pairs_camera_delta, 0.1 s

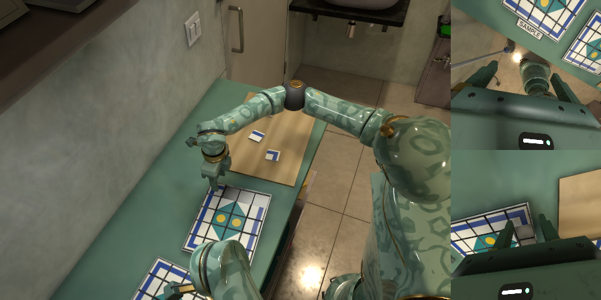R -22 94 1124, 8 66 75, 34 -72 60, 52. L 7 308 681, 7 65 75, 16 -75 64, 110. Base. Camera 1801, -8 -66 -75

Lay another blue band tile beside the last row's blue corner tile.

R: position x=+23 y=-37 z=+15 rotation rx=+0.2 ry=+1.8 rz=+2.1 | L: position x=+0 y=+0 z=+0 | base forward=+0 left=+0 turn_left=+0.0
